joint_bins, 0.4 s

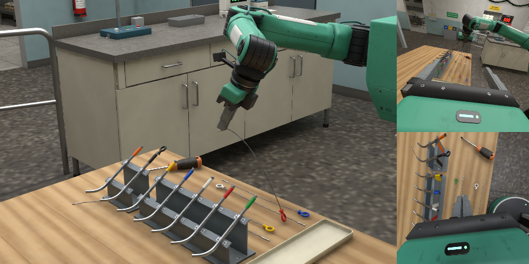R joints 105 23 -99 81 -97 103 123, 692 -169 1037, 16 -40 -90, -93 -37 0, 3. L joints 38 32 7 97 -69 87 -45, 602 291 1124, 21 -98 -7, -98 -20 -3, 110. Torso joints 578. Camera 1505 825 1492, -56 -75 -35, -80 60 -2

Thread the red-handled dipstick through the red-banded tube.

131 124 136 126 132 114 77 0 128 128 128 128 128 128 128 255 128
